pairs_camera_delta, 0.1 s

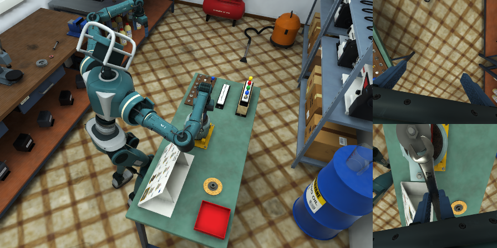R 87 -42 1486, -4 65 76, 100 7 -1, 17. L -315 -643 1830, -5 66 75, -72 -55 43, 110. Base. Camera 2150, 4 -65 -76

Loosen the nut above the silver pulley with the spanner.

R: position x=+0 y=+5 z=+11 rotation rx=-0.2 ry=+0.0 rz=-0.1 grip=-17 | L: position x=+0 y=+0 z=+0 | base forward=+0 left=+0 turn_left=+0.0
